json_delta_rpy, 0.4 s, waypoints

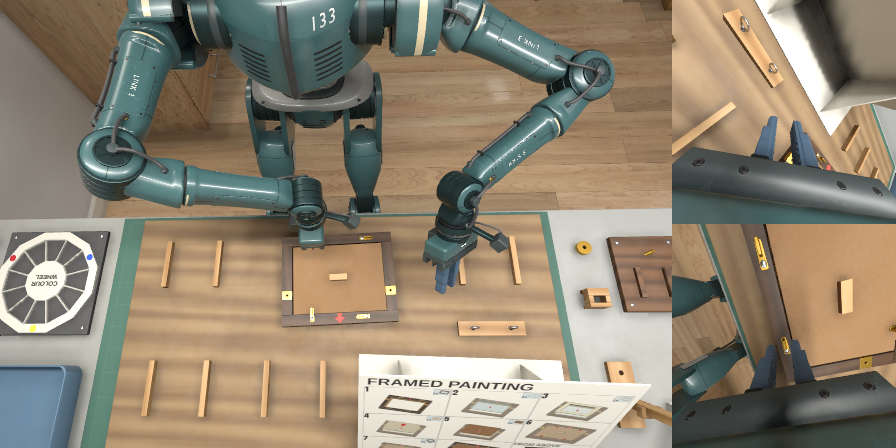R 350 19 63, 0 -1 -100, 100 4 0, 20. L 468 289 104, 61 -1 -79, 55 -72 43, 20. Base. Camera 642 111 923, -35 -5 -94, -1 100 -5

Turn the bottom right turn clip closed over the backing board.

{"right": {"position": {"x": 0.8, "y": 0.1, "z": -14.8}, "rotation": {"roll": 0.5, "pitch": 0.0, "yaw": 0.5}}, "left": {"position": {"x": 0.0, "y": 0.0, "z": -0.1}}, "base": {"forward": -0.1, "left": 0.1, "turn_left": 0.0}}
